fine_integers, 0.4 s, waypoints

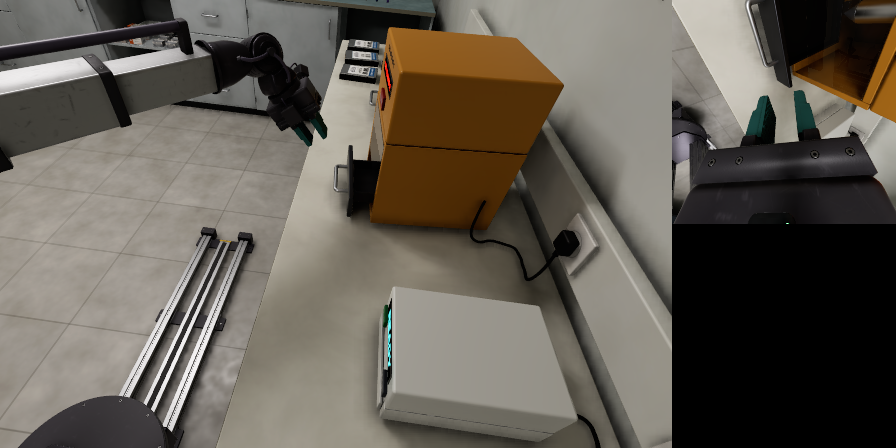R 559 -533 1048, 6 -57 -82, 8 -82 57, 26. Camera -90 -631 1441, 70 4 -71, 12 -99 7
55943,-53329,104815,25340,1266,432,2627

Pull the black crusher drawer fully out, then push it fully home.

55935,-53337,95108,25330,1264,432,2627
